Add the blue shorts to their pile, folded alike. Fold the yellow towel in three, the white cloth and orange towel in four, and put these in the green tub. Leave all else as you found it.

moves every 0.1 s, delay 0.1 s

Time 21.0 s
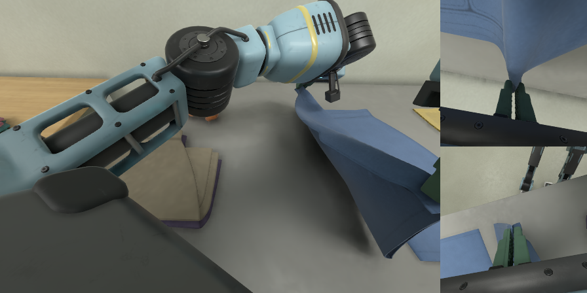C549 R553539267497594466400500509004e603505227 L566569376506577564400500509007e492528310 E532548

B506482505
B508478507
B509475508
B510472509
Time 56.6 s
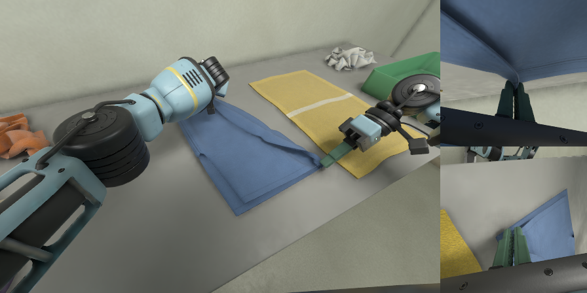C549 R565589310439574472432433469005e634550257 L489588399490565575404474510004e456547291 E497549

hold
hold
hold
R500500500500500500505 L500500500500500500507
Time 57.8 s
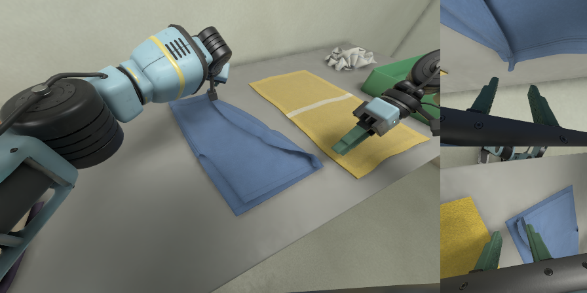C549 R573580317452585478423447465040e631550261 L485570387488575565401485499049e440535293 E497549

R497489511505500489500 L475484462489491493500e460487499
R496490510505500490504 L478491462490491494504e464491497
R496491510504500490500 L481497462491492495500e467496496
R495491510504500491500 L483498461491493496500e468498494
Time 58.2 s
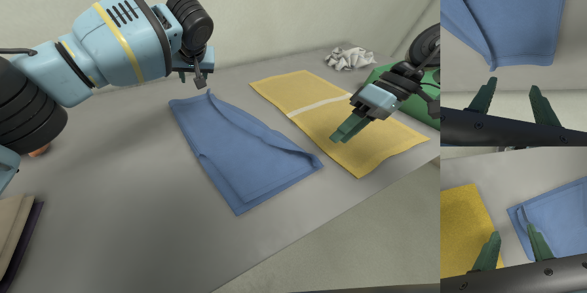C549 R572576321464592484416461462044e628547267 L477565373488584554401493490053e424530292 E497549

R495492510504500492500 L484499459491493496500
R495493510504500492504 L485500457491492496504
R494493511504500492500 L485500456491492496500
R493493511504500492500 L486500455491493496500
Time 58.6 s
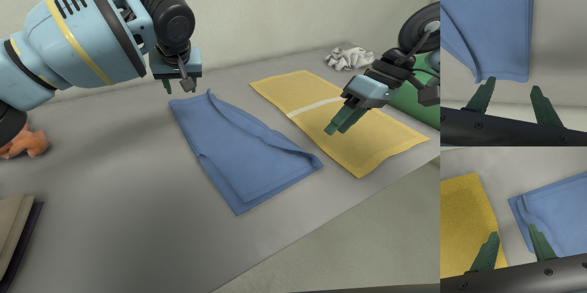C549 R570572326476597489412474460048e623545272 L470564355488590542402497480057e411531289 E497549

R493494511504500492500e489489512 L486500453490493496500e474501491
R493495511503500492500e489485511 L487500452490493496503e473493489
R494496510503500493500e491487509 L490500458492494496500e478490488
R494498507503500495503 L493500468494495497500e482490490
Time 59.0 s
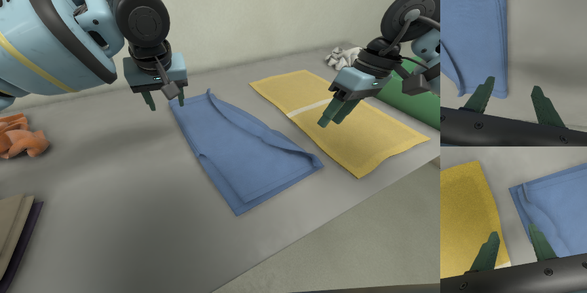C549 R566570331489599495410488459048e619540277 L464564334491595528405500469060e401529285 E497549

R497499504502500497500 L496502481e490492494
R499499502 L498501492498499499500e495497497
hold
hold
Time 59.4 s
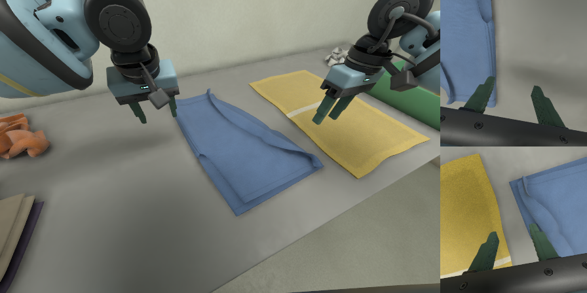C549 R566569332492600497409491458051e617539278 L462564329492597525406500467060e398527283 E497549

hold
hold
R493501502500505499500e497494502 L500500498499502500500
R485501505500510499506e492491506 L499500495498505500503
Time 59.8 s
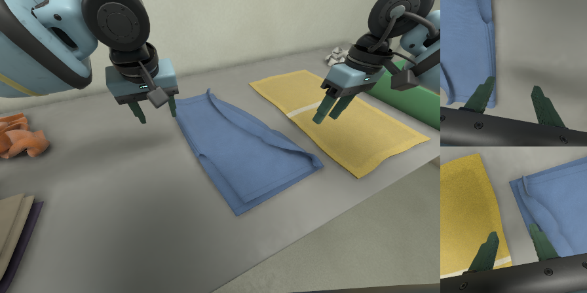C549 R564570332492600497408492461051e617538279 L462564329492597524405500468060e397527283 E497549

R476501508500514499500e485490512 L497500492498509500500
R471502509500517498504e481495515 L496501490497511500504
R469503509500518497500 L496500490497512499500
R470504510500519498504 L496499490497512499500
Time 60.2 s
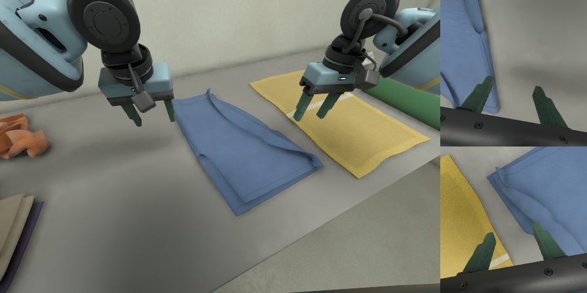C549 R552570336495600498401495487065e609535284 L461564324497598521401500485065e394528281 E497549

R470505510500519498500 L496500490496512500500
R470506509500519498504 L497500491496512500504
R470506509500519498500 L497500492497512500500
R471507509501518498503 L497500492497511500503
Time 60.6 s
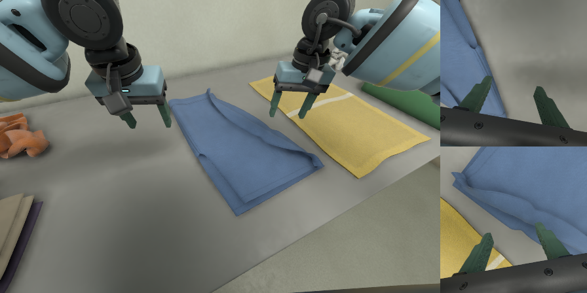C549 R539573340498600499401499515072e598535291 L459564320500599516400499503072e391529280 E497549

R470507509501518498500 L497500493496513500500
R469508508500519499500 L497500493496515500500
R466510509500519500500 L496501494496516501500
R465511510500518500505 L496501494495518502505e497499498
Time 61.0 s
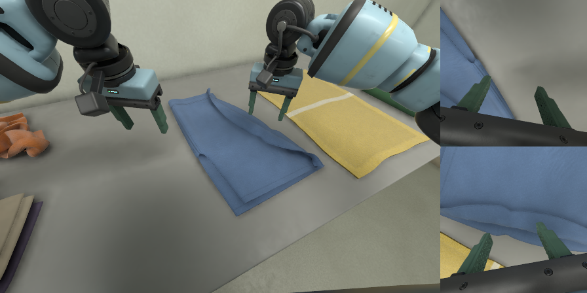C549 R527576344500600500408500539072e585535296 L458564318502599511402499522072e390530279 E497549

R465513510500518500500 L496502494495518502500e498496498
R468514509500518500503 L497502494495518502500e499491498
R474516507500518501500 L498502495495518502500e500491499
R481517505500517501500 L499501496496518501503
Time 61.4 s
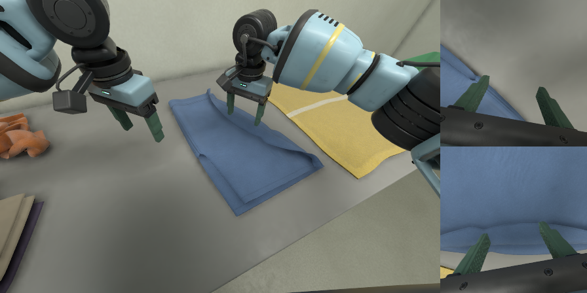C549 R513582348500600499422500562080e572538299 L457565316501600503412499547077e389528278 E497549

R490519503500512500500 L501503497497519501500
R496520501501506500500 L501503497498518501500
R500518500501503500500 L501503498499514500500
R500514500 L501503499500510500500
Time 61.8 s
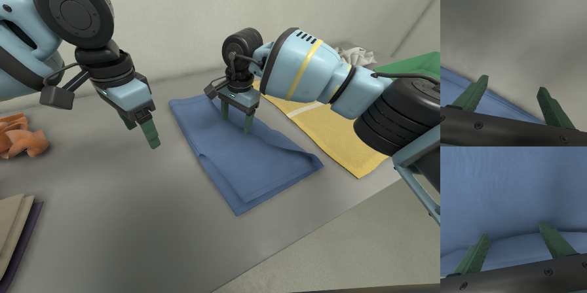C549 R511590348500600500430500572080e570542299 L457566314500600500427500568080e390529279 E497549

R500508500
hold
L500500500500500500500
hold
hold
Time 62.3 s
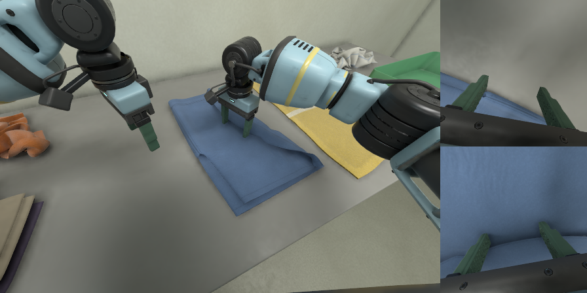C549 R511592348500600500430500572080e570543299 L457567314500600500430500571080e390530279 E497549

R503500504
R508500508
R512499512
R515499514
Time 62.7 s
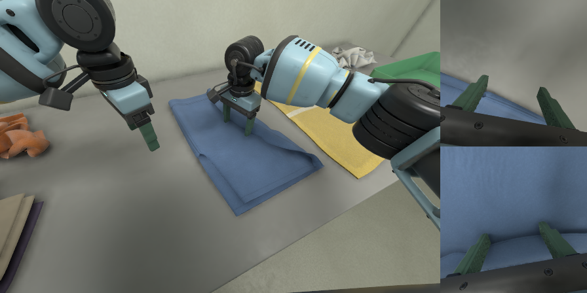C549 R514592351500600500430500572080e570542299 L457567314500600500430500571080e390530279 E497549

R516500516
R516500516
R515500516
R516500516
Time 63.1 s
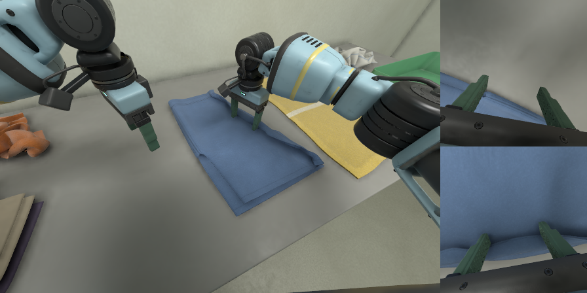C549 R520592358500600500430500572080e570542299 L457567314500600500430500571080e390530279 E497549

R516500516
R515500515
R512500512
R508499508
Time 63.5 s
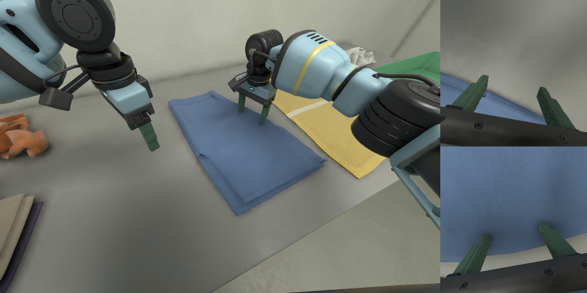C549 R527592364500600500430500572080e568541299 L457567314500600500430500571080e390530279 E497549

R504499504
hold
hold
hold
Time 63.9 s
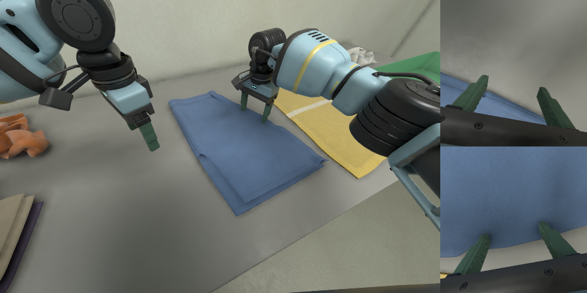C549 R528592365500600500430500572080e568541299 L457567314500600500430500571080e390530279 E497549

hold
R500497500 L508502503500502500500
R501493500500502500500 L516504508500504500500
R502490498500503500500 L525508512500506500500
R504490496500504500500 L530510514500508500500
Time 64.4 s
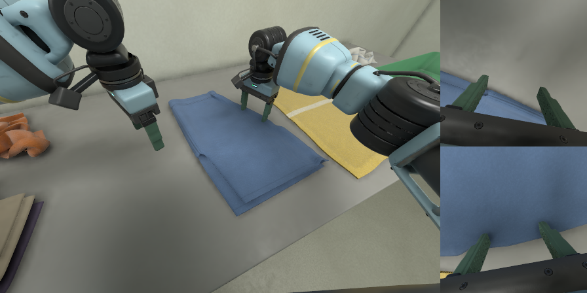C549 R528590365500600500432500573080e568540299 L461568316500600500433500574080e395530282 E497549

R504491494500504500500 L532513515500509500500e529503515
R504493493500505500500 L531514516500508500500e529501513
R505496489500507500500 L532515515500508500500
R506498485500509500500 L533517515501508500500
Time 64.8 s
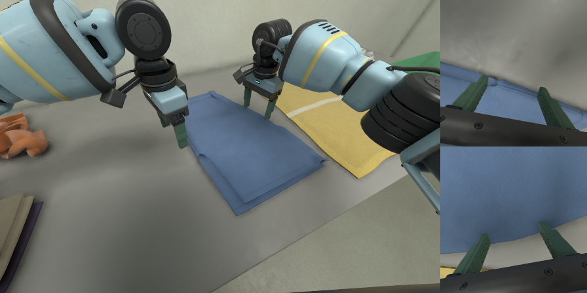C549 R530587363500600501437500577080e574539299 L475574323500600500442500582080e409532288 E497549

R508501481499510500500 L533520515501507500500
R509502479499511501500 L531522515500506500500
R508505482500510501500 L522525511500506500500
R505508487500508500500 L513527506500505499500
